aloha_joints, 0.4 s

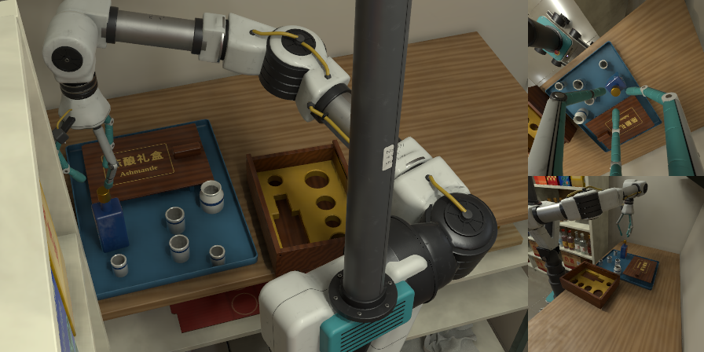R joints 108 -3 -85 57 -81 100 -129, 557 173 206, 0 0 -100, 98 19 0, 46, tips 0 -29 200, 25 15 200, -25 15 200. Torso joints 290. Base. Camera -424 403 1223, 59 -35 -73, -51 -86 0
[1.887, -0.050, -1.482, 1.002, -1.417, 1.754, -2.260, 0.26, 0.000, -0.029, 0.200, 0.025, 0.015, 0.200, -0.025, 0.015, 0.200, 0.290, 0.000, 0.000, 0.000]

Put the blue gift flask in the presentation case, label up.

[1.849, -0.041, -1.504, 1.028, -1.437, 1.723, -2.242, 0.26, 0.000, -0.029, 0.200, 0.025, 0.015, 0.199, -0.025, 0.014, 0.199, 0.290, 0.000, 0.000, 0.000]
